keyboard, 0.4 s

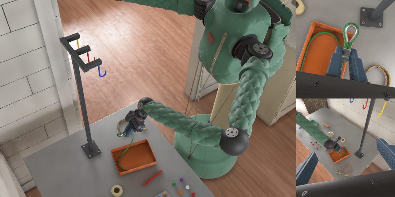R -44 875 1401, -15 50 -85, -98 -18 7, 110. L -68 1485 1009, -48 85 -23, -44 0 90, 14. Camera 1672, 2 76 65, 100 -3 0

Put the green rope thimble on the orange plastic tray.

R> s1 L> d52 f70 s15 x14
